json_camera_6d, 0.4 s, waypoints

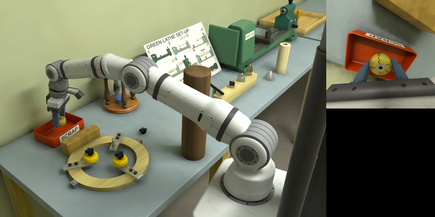R -418 48 1398, -14 84 53, -14 51 -85, 51. Base. Camera 837, 0 -85 -52
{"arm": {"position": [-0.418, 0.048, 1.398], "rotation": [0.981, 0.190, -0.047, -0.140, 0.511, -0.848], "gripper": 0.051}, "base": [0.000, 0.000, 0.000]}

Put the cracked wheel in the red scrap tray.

{"arm": {"position": [-0.419, 0.082, 1.419], "rotation": [0.981, 0.190, -0.046, -0.139, 0.511, -0.848], "gripper": 0.041}, "base": [0.000, 0.000, 0.000]}
